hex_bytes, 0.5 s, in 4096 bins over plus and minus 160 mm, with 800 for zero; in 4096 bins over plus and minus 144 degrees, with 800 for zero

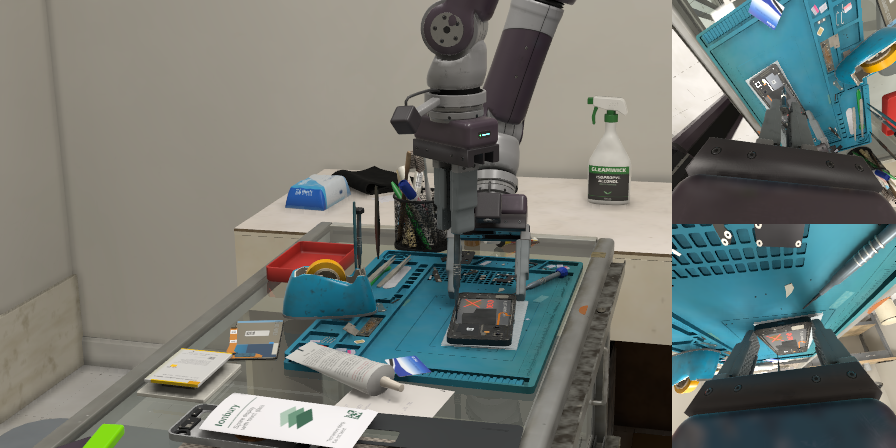R 177 462 1358, -12 80 -59, 98 0 -19, 74. L 128 343 1261, 0 100 0, -58 0 81, 14. Base. Camera 486, -1 26 96, 100 3 0

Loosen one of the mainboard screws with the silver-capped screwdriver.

80080080080080080046D7F880580F8017FEA07FFF800800800
